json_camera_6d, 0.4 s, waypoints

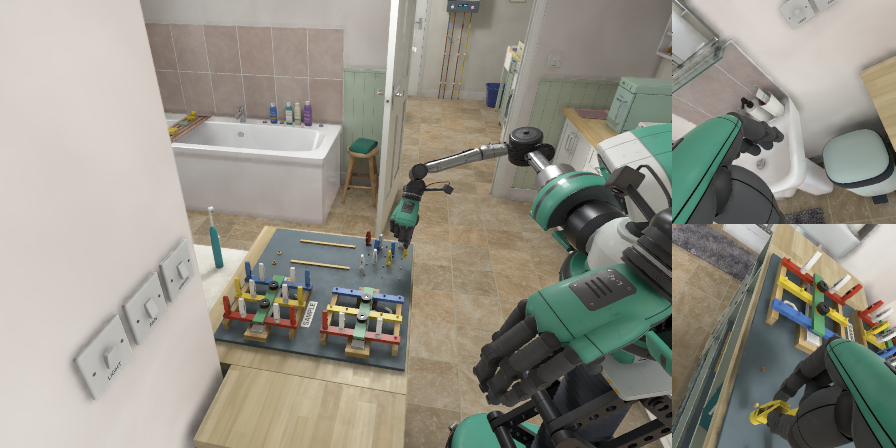R 223 60 1279, -1 85 53, -42 48 -77, 0, tips 15 37 124, 16 58 125, 7 44 69, -10 40 61, -21 39 55. L 210 148 420, -1 84 54, 100 -4 8, 96, tips 15 12 123, 21 -106 124, 4 -106 125, -13 -107 122, -28 -104 102. Base. Camera 831, 1 -85 -53
{"right": {"position": [0.223, 0.060, 1.279], "rotation": [0.910, 0.224, -0.350, -0.415, 0.479, -0.773], "gripper": 0.000, "thumb": [0.015, 0.037, 0.124], "index": [0.016, 0.058, 0.125], "middle": [0.007, 0.044, 0.069], "ring": [-0.010, 0.040, 0.061], "little": [-0.021, 0.039, 0.055]}, "left": {"position": [0.210, 0.148, 0.420], "rotation": [-0.090, -0.533, 0.841, 0.996, -0.043, 0.080], "gripper": 0.096, "thumb": [0.015, 0.012, 0.123], "index": [0.021, -0.106, 0.124], "middle": [0.004, -0.106, 0.125], "ring": [-0.013, -0.107, 0.122], "little": [-0.028, -0.104, 0.102]}, "base": [0.000, 0.000, 0.000]}

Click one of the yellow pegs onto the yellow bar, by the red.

{"right": {"position": [0.159, 0.077, 1.217], "rotation": [0.929, 0.202, -0.310, -0.369, 0.481, -0.795], "gripper": 0.000, "thumb": [0.017, 0.049, 0.120], "index": [0.018, 0.047, 0.121], "middle": [0.007, 0.044, 0.065], "ring": [-0.010, 0.040, 0.058], "little": [-0.021, 0.040, 0.052]}, "left": {"position": [0.209, 0.149, 0.420], "rotation": [-0.090, -0.534, 0.841, 0.996, -0.044, 0.079], "gripper": 0.096, "thumb": [0.015, 0.012, 0.123], "index": [0.021, -0.106, 0.124], "middle": [0.004, -0.106, 0.125], "ring": [-0.013, -0.107, 0.122], "little": [-0.028, -0.104, 0.102]}, "base": [0.000, 0.000, 0.000]}
